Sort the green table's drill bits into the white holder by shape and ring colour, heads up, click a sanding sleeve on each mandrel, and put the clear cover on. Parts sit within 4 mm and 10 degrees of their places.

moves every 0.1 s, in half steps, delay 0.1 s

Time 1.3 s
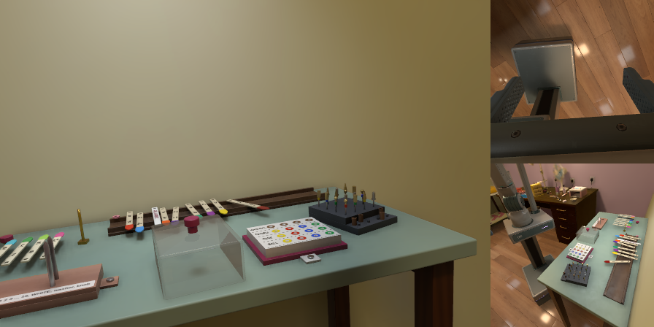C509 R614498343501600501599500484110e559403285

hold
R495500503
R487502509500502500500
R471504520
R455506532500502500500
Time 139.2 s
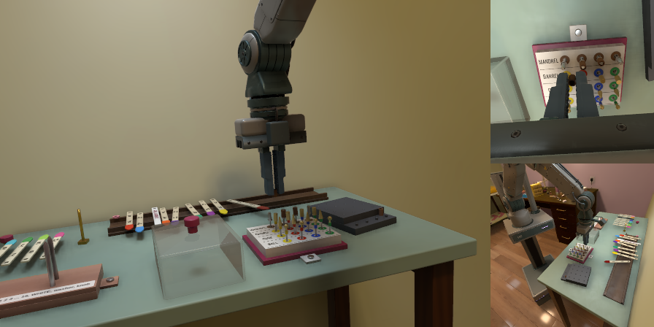C509 R507539400501600501596499528008e538430334

hold
hold
hold
R500506498
R499512496
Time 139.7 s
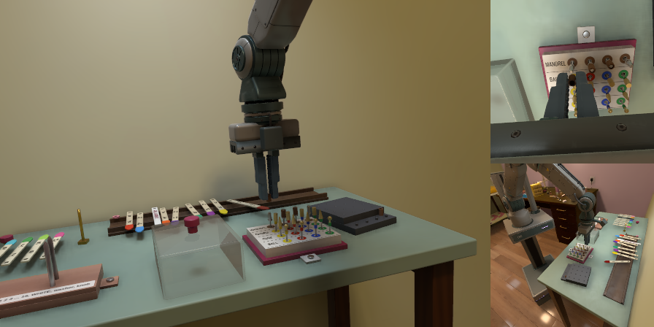C509 R505541399500600501596500528008e537431335

R499520496
R499522496
R500518498
R500512500500502500500
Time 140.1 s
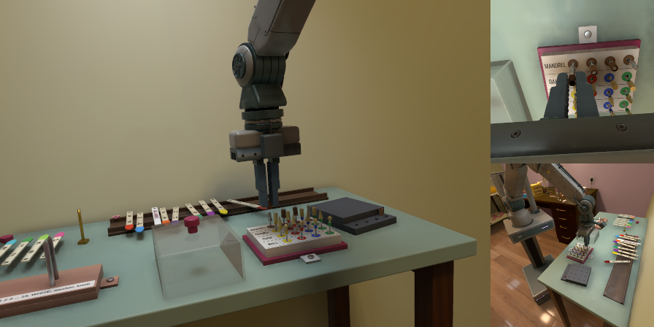C509 R505544399500600501596500528008e536432336

R500510502
R503512504
R503514504
R502512502
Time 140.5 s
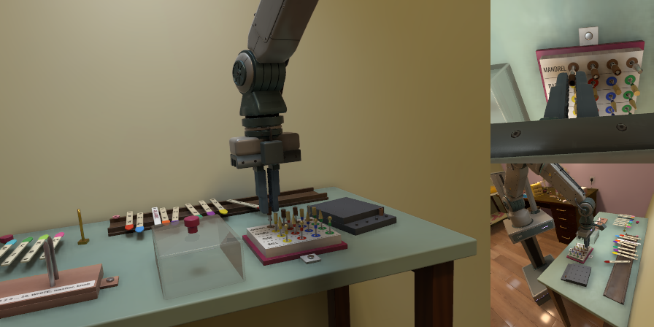C509 R505547399500600501596500527008e536434337

R500512500
R500512500
R500516500
R500518500
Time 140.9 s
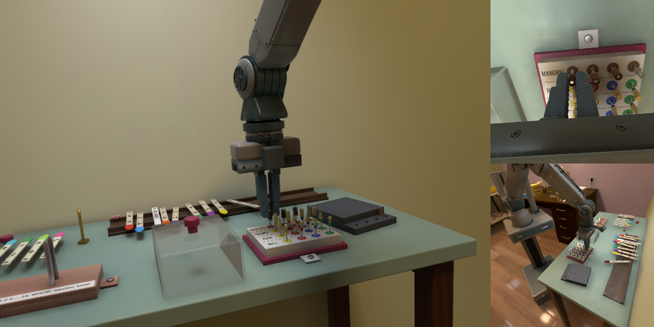C509 R505549399500600501596500527008e535435338

hold
R502508498
hold
hold
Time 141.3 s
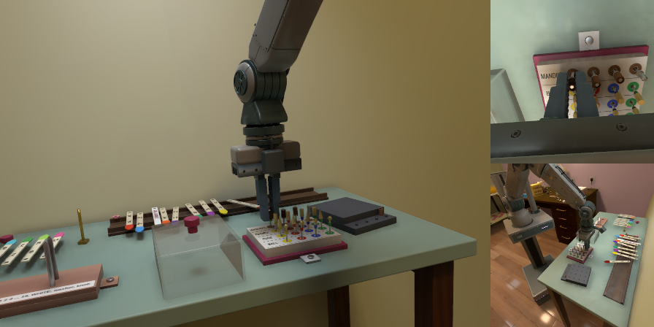C509 R505550399500600501596499527008e535435339

R502504500
R502500500500500500505
hold
hold
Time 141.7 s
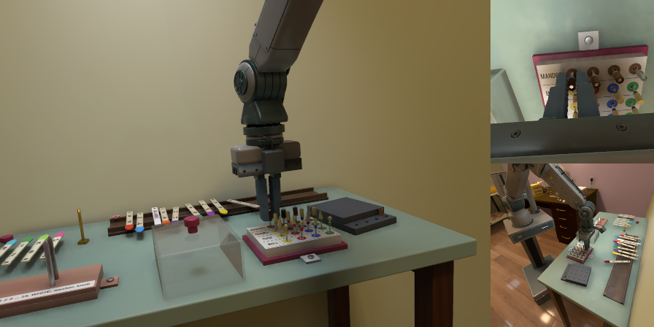C509 R505550399500600501596500527013e535435339

hold
R500496500
R500486500
R500476500
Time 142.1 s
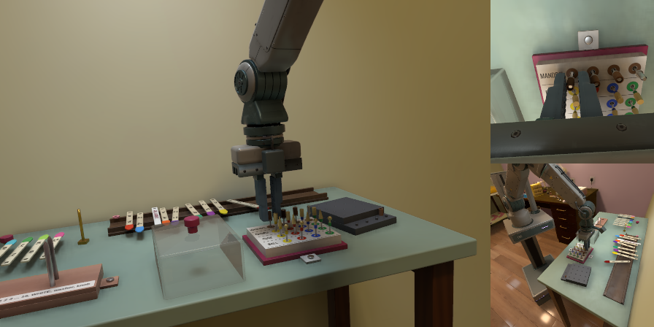C509 R505550399500600501596499527013e535435339

R500476500
R500482500
R500490500
hold
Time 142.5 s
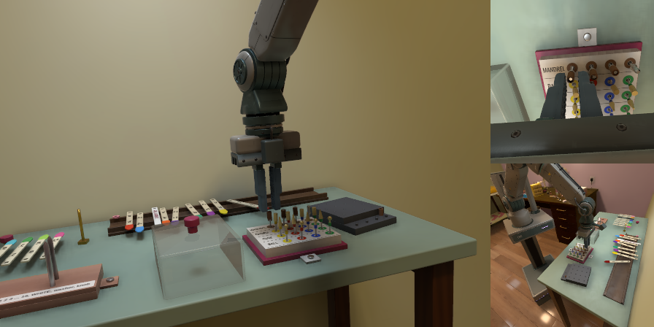C509 R505545399500600501596500527013e536433337

hold
R500500500500500500487
hold
hold
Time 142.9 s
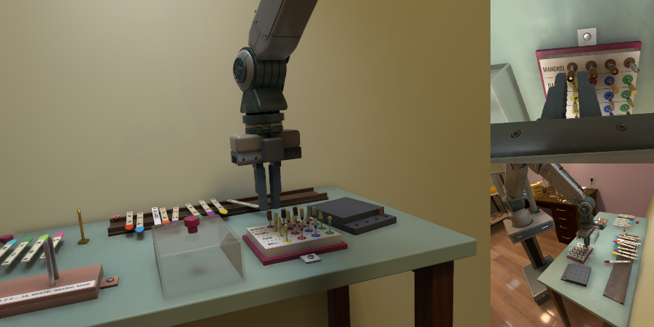C509 R505545399500600501596500527000e536433337

hold
R500502500
R500508500
R500516500
R500522500e506512511
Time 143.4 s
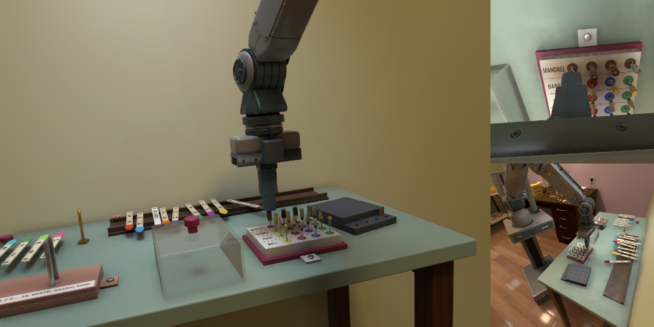C509 R505546399500600501596500527000e536433337

R500526498e505514513
R500532498
R501536496
R501538496
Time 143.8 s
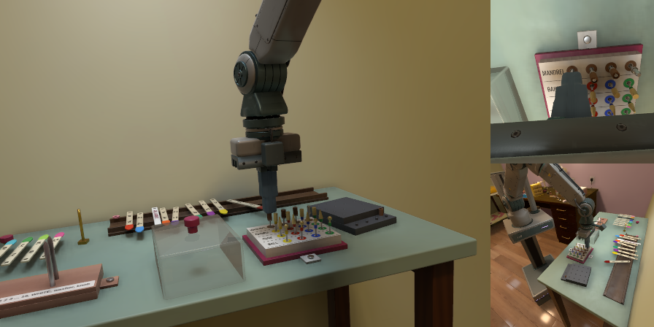C509 R505547400500600503596499527000e536434338

R501536496
R501520496
R501504496
R500496498
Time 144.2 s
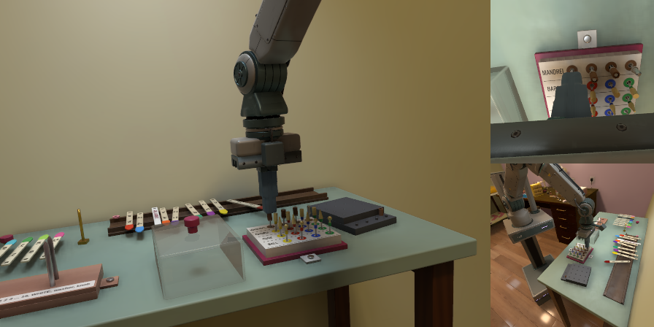C509 R505547400500600502596499527000e536434338

R500490498498500500513
hold
R502494500
hold
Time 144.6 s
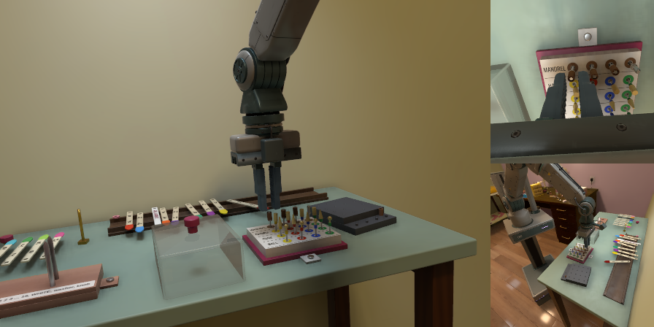C509 R505545399500600501596500527013e537433337

R500500500
R500508500
R500516500
R500516500
R500512500
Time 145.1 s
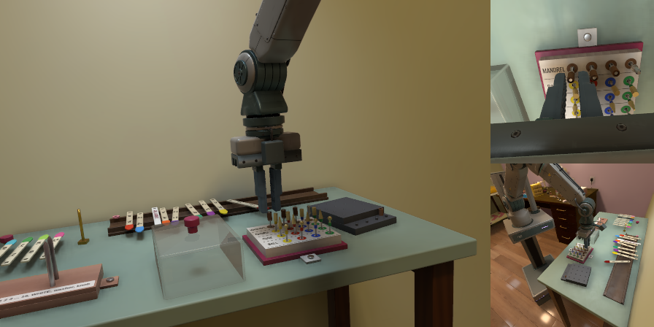C509 R505547399500600501596500527013e537434338

hold
hold
hold
R500500500500498500487
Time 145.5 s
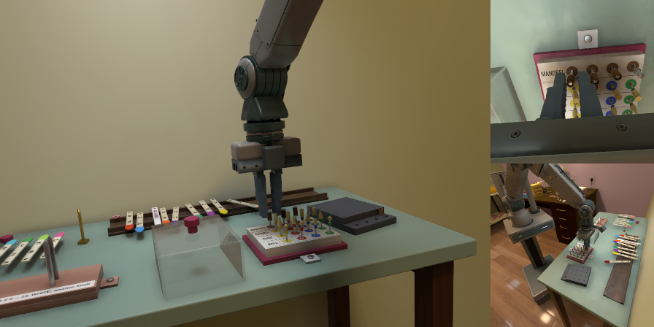C509 R505548399500600501596500527013e537435338

hold
R500500500500500500500
hold
R500498500
R500496500
R500494500
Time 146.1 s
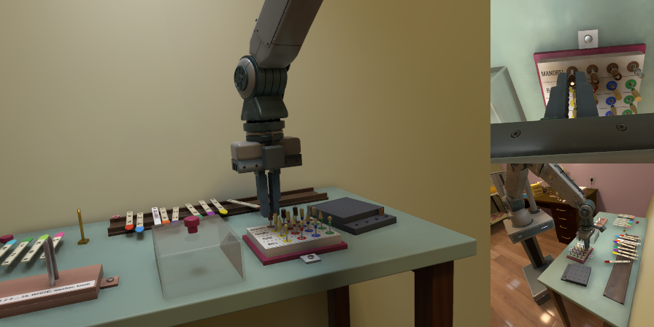C509 R505548399500600501596500527007e537435338

hold
hold
hold
R500504500
R500506500
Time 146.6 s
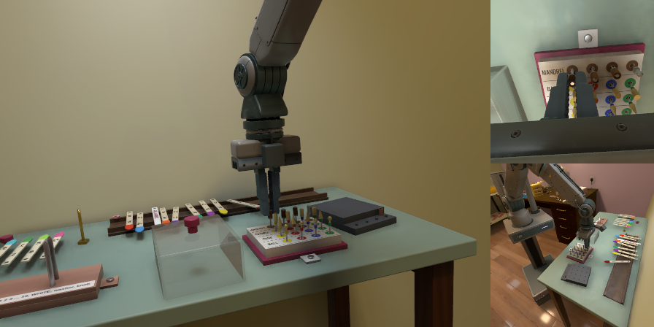C509 R505547399500600501596500527007e537434338

hold
R500502500500500500510
R500500498500500500505
hold
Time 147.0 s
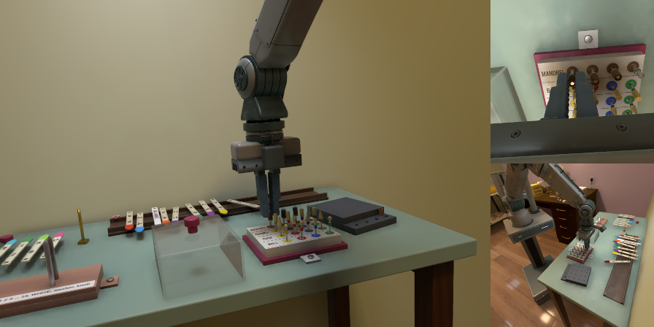C509 R505548399500600501596500527017e536435338

hold
R500498500
R502482500
R507466503
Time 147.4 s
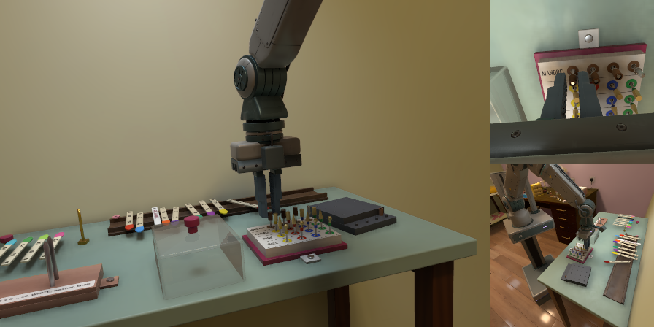C509 R505548399500600501596500527012e536435338

R538462507500496500500
R572472514500492500504
R602486518500488500500
R612494520500488500500
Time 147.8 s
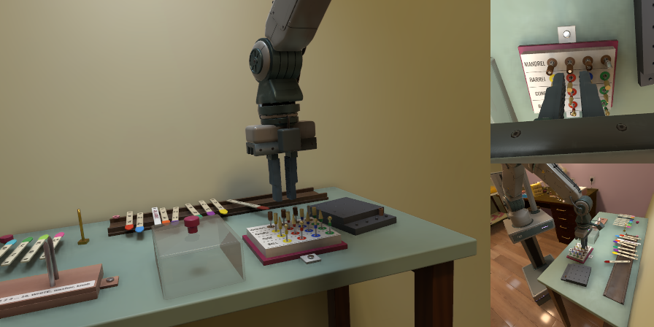C509 R515541401500600501595500531016e541431336

R617500521500488500500
R617502523500488500500
R617502521500488500500
R614504520500488500500
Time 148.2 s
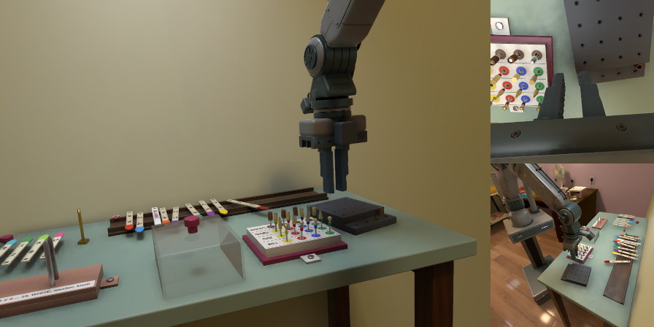C509 R538541406500600501592500539016e554432336

R602518518500490500500
R583536516500492500500
R549540510
R521534504
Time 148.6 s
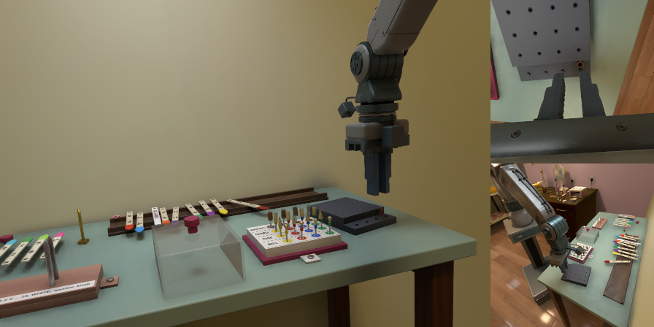C509 R558546409500600500589500545016e565436337

R504518499
hold
hold
hold
R500510500
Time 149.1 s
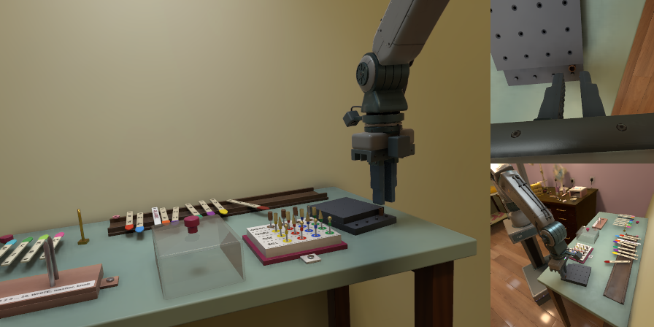C509 R559549409500600501589500545016e566439339

R500520500
R500526500
R500524500
R502514500
